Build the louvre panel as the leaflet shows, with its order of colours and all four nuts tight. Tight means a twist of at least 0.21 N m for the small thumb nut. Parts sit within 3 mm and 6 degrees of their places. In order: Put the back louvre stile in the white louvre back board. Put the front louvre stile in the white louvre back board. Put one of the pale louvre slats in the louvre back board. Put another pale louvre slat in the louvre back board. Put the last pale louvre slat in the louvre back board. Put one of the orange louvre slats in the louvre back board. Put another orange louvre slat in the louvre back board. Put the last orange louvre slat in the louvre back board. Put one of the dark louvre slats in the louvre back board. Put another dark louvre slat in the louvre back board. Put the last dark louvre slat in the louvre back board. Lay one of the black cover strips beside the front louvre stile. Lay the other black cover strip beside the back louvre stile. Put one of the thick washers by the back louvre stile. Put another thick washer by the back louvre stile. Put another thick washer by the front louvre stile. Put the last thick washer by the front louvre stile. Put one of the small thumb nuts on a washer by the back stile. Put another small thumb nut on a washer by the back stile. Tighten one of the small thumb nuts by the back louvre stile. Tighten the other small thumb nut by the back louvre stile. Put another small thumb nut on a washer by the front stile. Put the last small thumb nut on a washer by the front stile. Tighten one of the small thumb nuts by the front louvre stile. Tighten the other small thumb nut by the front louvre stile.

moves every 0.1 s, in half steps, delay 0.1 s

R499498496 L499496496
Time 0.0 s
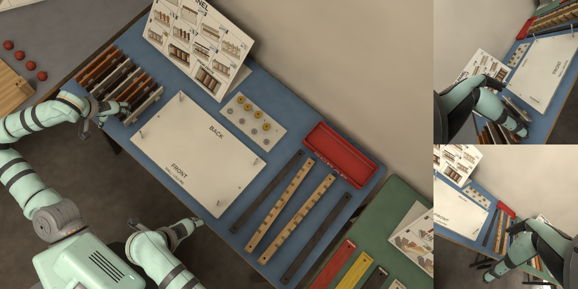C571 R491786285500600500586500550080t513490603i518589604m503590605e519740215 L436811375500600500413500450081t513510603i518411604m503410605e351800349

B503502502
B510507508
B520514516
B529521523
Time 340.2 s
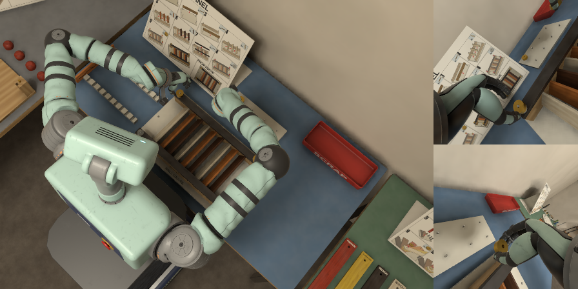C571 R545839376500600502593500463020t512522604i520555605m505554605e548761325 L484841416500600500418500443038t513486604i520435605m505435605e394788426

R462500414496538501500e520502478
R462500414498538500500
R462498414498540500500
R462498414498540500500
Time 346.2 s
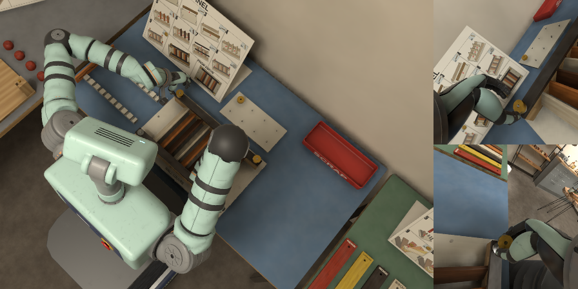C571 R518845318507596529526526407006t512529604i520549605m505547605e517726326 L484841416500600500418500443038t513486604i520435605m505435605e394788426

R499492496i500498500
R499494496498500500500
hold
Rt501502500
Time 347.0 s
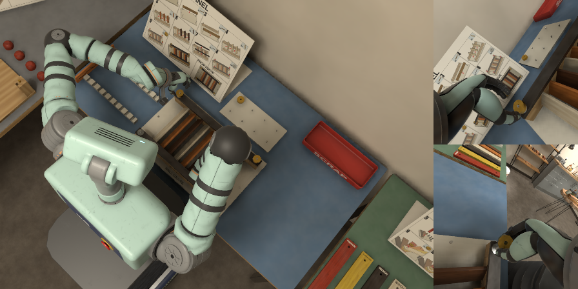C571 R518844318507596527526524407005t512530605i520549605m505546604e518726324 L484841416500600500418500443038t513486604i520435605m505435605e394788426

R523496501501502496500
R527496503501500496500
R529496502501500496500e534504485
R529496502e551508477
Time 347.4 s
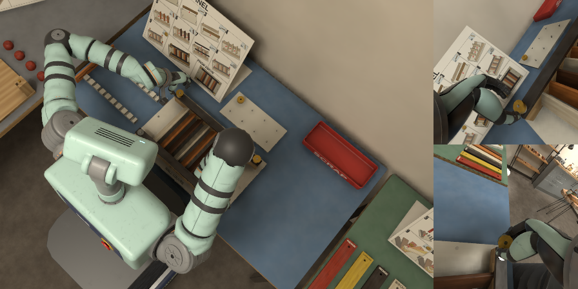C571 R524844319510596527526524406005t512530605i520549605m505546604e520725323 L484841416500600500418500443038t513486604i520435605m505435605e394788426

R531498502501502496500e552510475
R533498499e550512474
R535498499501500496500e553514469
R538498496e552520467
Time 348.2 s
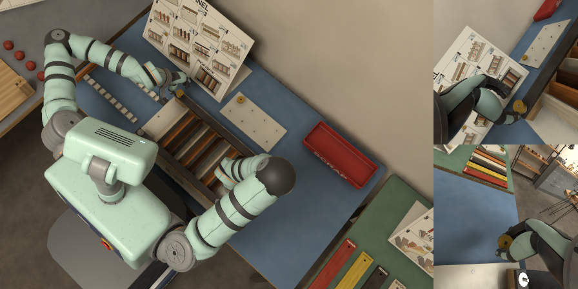C571 R540845319513595528525524406005t512530605i520549605m505546604e544731308 L484841416500600500418500443038t513486604i520435605m505435605e394788426

R545506489e542524455
R545510489e538526458
R541516490e534532467
R535524493e529534480
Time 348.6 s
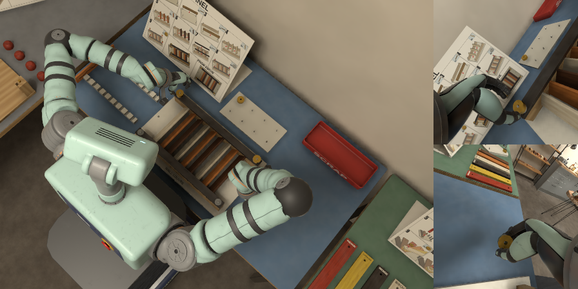C571 R551847317514595528526524406005t512530605i520549605m505546604e554737298 L484841416500600500418500443038t513486604i520435605m505435605e394788426

R525532495502500500500e524536489
R518538496500498502500t502503499i499497499m500499500e525544493
R510542498501498504500t502504499i499496499e527548490
R505544497e525552493
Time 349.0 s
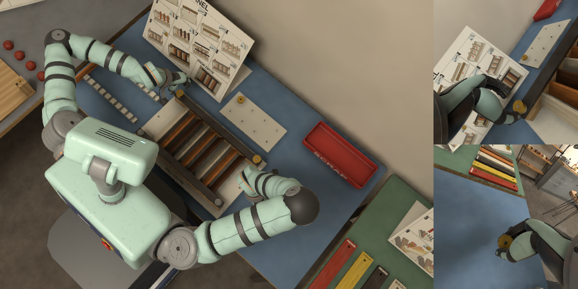C571 R556856316512595528526524407005t513530604i520549605m505546604e560745294 L484841416500600500418500443038t513486604i520435605m505435605e394788426

R504540497500500502500t501504499m500499500e524552489
R502532498500500502500e518544490
R502524498500500502500e513536493
R500516498t500503499e509526492
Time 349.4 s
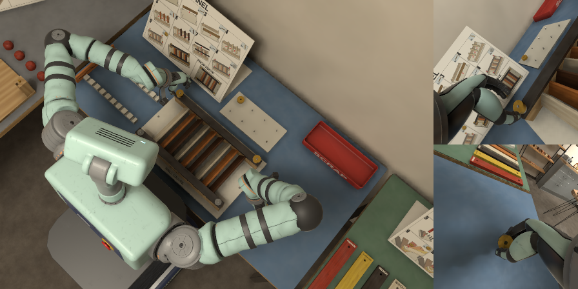C571 R557865316510595528526525407004t513530604i520548605m505545604e565756292 L484841416500600500418500443038t513486604i520435605m505435605e394788426

R498512498i500498499m500501500e507520494
R498512498e507520494
R500506500e505512495
hold
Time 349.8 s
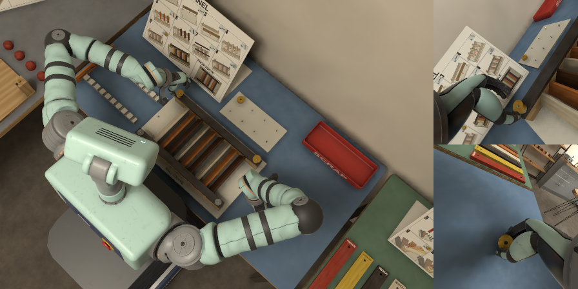C571 R557868316510595528525525407003t513530604i520547605m505545604e567761291 L484841416500600500418500443038t513486604i520435605m505435605e394788426

hold
hold
hold
hold
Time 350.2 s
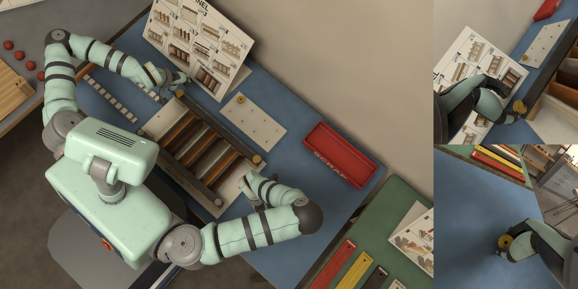C571 R557868316510595529525525407003t513531604i520547604m505545604e567762291 L484841416500600500418500443038t513486604i520435605m505435605e394788426

R498496498e503508493
Rt500501500i500499500e505510487
Rt500499500i500501500
R500496498m500501500e503508493
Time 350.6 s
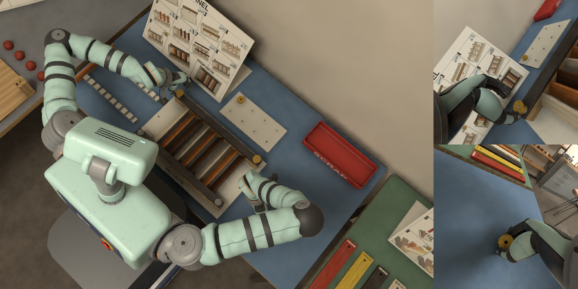C571 R557868316510595528525525407003t513531604i520547605m505545604e568763289 L484841416500600500418500443038t513486604i520435605m505435605e394788426

Rt500498500i500502500m500502500e504510489
Rt500497500i500503500m500503500
R498496498i500502500
hold
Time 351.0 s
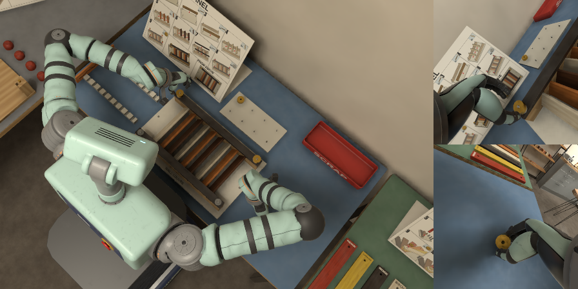C571 R557868316510595528525525407008t513528604i520550605m505547604e568764287 L484841416500600500418500443038t513486604i520435605m505435605e394788426

hold
Rt500498500i500503500m500505500
R500496498t500497500e503504493
Ri500503501m500505501e504510489
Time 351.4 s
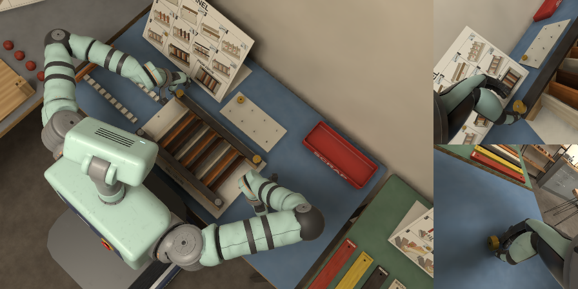C571 R557868316510595529526525407012t513527604i520552605m505550604e568764287 L484841416500600500418500443038t513486604i520435605m505435605e394788426

hold
Rt500497501i500503501m500504501
R498496498i500503500
Rm500504501
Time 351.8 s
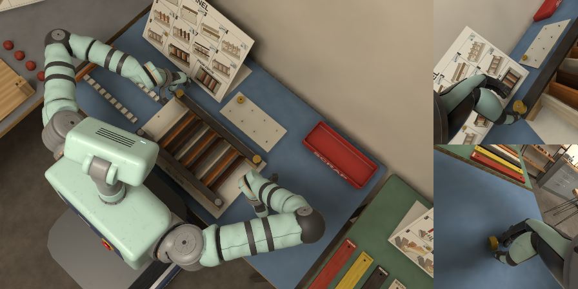C571 R557868316510595528526525407018t512524604i520555606m505554605e569765286 L484841416500600500418500443038t513486604i520435605m505435605e394788426

Rt500499500
Rm500502500
R500498498
Rt500497500i500502500m500505500
Rm500505500
R500496498
Rm500504501
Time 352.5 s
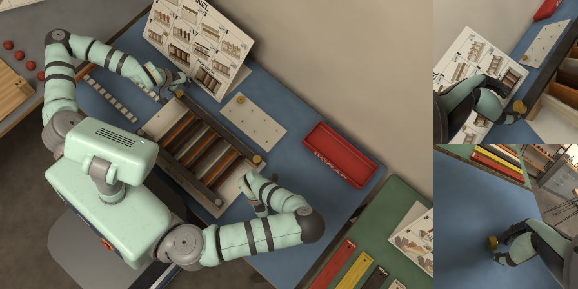C571 R557867316510595528526525407026t512520605i520558605m505559605e569765286 L484841416500600500418500443038t513486604i520435605m505435605e394788426

Rt500498500i500503500m500505501
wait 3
R500498498t501497500i500502500m500505501
R500496498m500506501
hold
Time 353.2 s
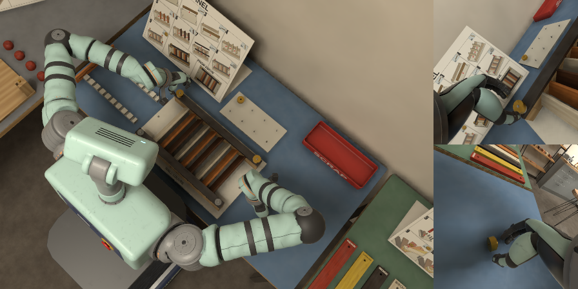C571 R557867316510595528525525407033t512517605i520562605m505563605e569765285 L484841416500600500418500443038t513486604i520435605m505435605e394788426

hold
Rt500497500i500503500m500506500
R498498498
hold
R500498498
hold
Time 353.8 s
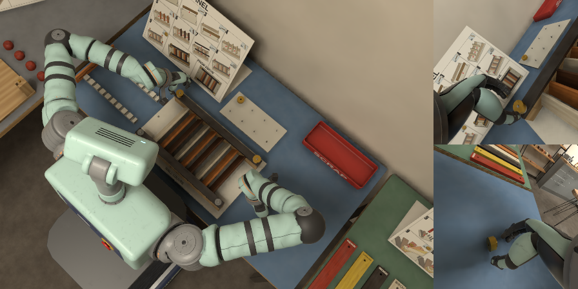C571 R557867316510595528526525407041t513513605i520566605m505568605e569765285 L484841416500600500418500443038t513486604i520435605m505435605e394788426

Rm500502501
Rm500501501
hold
Rm500501501
R500492500t500498500i500502500m500503501
R500480500
R500474498t500496500i500504500m500502500
R502474498496504503500m500500499
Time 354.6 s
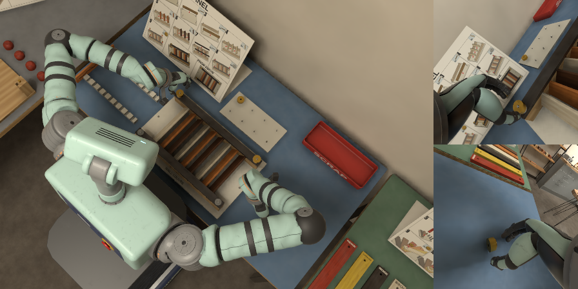C571 R557865316510595528526525407044t513512605i520567605m505570606e569763285 L484841416500600500418500443038t513486604i520435605m505435605e394788426

R506478499491510506500
R510488500485516507500
R513494502481518508500
R513496502482520510500
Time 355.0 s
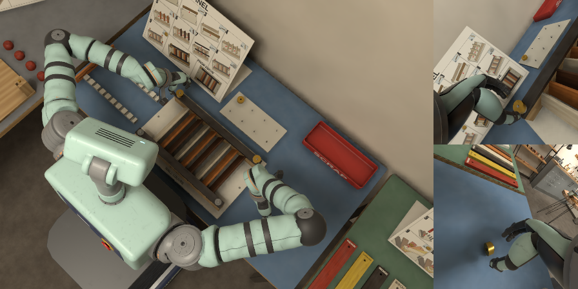C571 R559861316508597522518520404048t513509605i520570605m505570605e568761284 L484841416500600500418500443038t513486604i520435605m505435605e394788426

R515496501482520510500
R514496499482518510500
R510498498486516509500
R506504499489512506500
